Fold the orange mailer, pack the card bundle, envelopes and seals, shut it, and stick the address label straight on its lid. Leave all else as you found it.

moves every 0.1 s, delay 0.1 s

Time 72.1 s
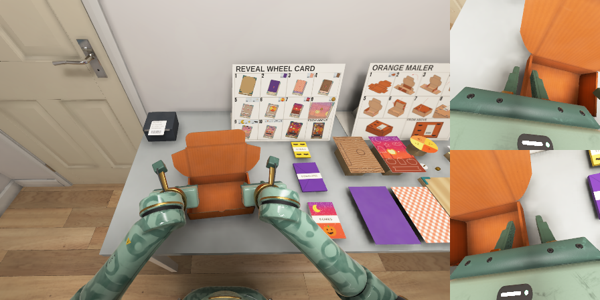C551 R523628318491578562599501512046e578611239 L466623312495579561599496513024e428613228 E500551

R531502487488502498500 L477480495490501494500e514501512
L491492498e479497516
Le457493519
R500500500 L499500500e453488521
Le452484523
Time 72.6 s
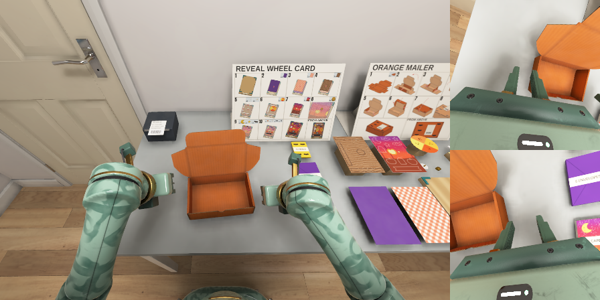C551 R535627312494587549599501510046e580611236 L457614309503587550599489512024e426612234 E500551

Le453480525
Le455476527
Le458472527
R510501496497500500516 L494494499496502497500e456465527
R529503488489501500500 L481482497491504494500e453459520
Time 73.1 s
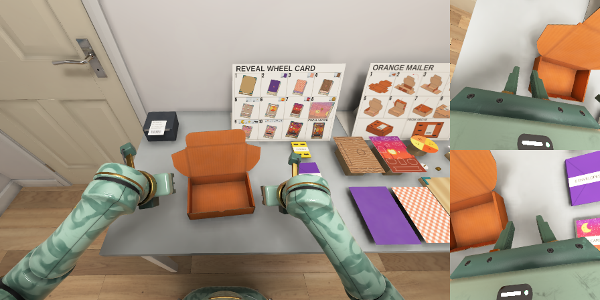C551 R535627312495587549600501510046e580611235 L456614309502587550599490513024e403602246 E500551

R545504481484502499527 L475477498488508492500e459463510
R551504479482503499500 L484482503491513493500
R552504478481503498515e521494499 L495490508495517495500
R553504478480502498500e549480506 L502495511498519497500
R551504480481502498512e569466510 L504498512499520498500
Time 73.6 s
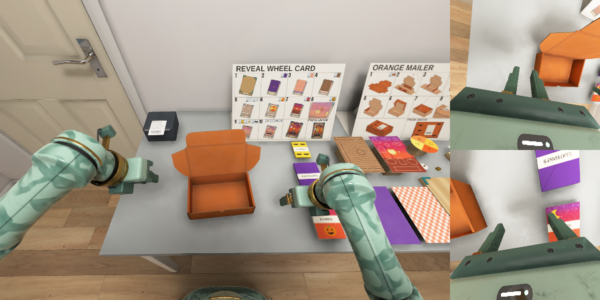C551 R556629304497597525600501506092e586610233 L449606310518592536598481498024e387587251 E500551

R547503481483503499500e568459508 L505500511500520498500
R535501485487502499500e550465505 L504500511500519498500
R518500492e525480503 L504500510500519498500
Re508493501 L504499510500519498506
L503499510500519498500
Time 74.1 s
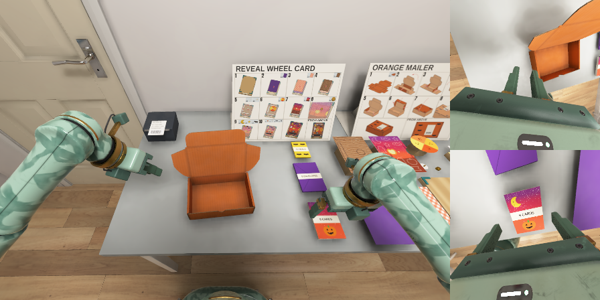C551 R576630297500600501600500503104e612594236 L451606316533591525591477464024e388588254 E500551

L503499510500519498500
L504500510500519498500
L504500510500519498500e510500514
L503500510500519499500e511500515
L503499510500519498500e511498516
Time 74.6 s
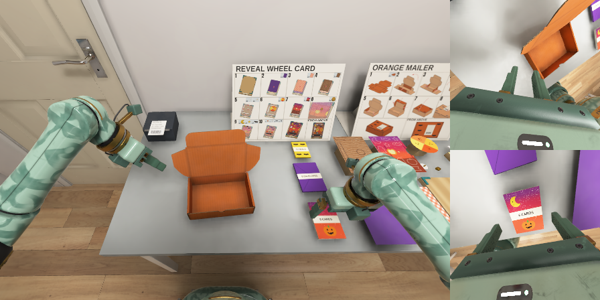C551 R576630297500600501600500503104e612594236 L453606322543590512572474435030e392587261 E500551

L503499509500519498500e510496516
L503499509500519498500
L503500510500519499500
L502500510500519498500
L502499510500519498500
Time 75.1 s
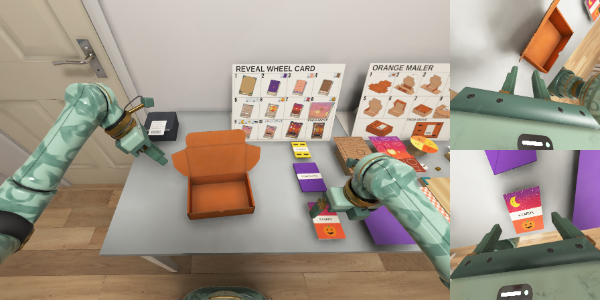C551 R576630297500600501600500503104e612594236 L454606327547588496544472415030e397585270 E500551

L502499510500518498500
L502499510500518499500
L502500508501514499500
L501499504501507499500
hold
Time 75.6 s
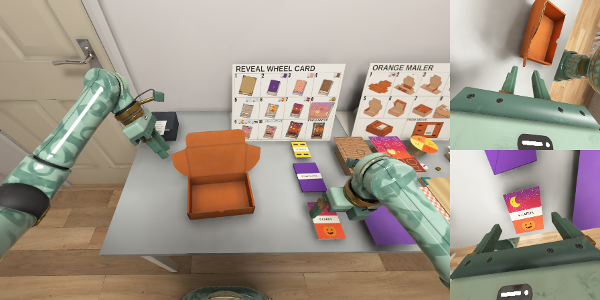C551 R576630297500600501600500503104e612594236 L455606332546587480514471405030e403580279 E500551

hold
hold
R501513499499501500500 L500500500
R502525500
R501530500499501500500e477519487
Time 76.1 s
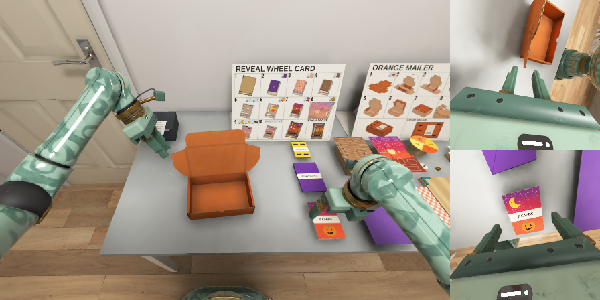C551 R576634297500600500600500503104e611595235 L455606332546587480513471405030e403580279 E500551

R501526499e479516489
R500516499
hold
hold
R499500500500500500460
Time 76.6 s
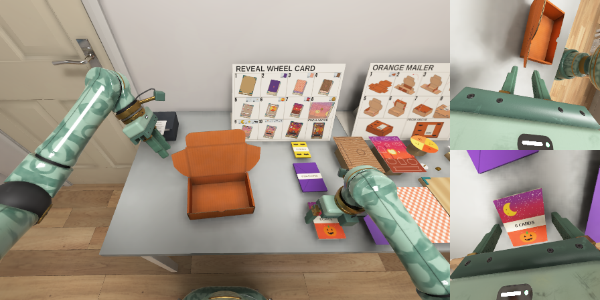C551 R577642297500600500600500502104e603601231 L455606332546587480513471405030e403580279 E500551

R500500500500500500460
R500500500500500500460
R500499499500500500490
R500499499500500500490
R500500500500500500490
R500500500
hold
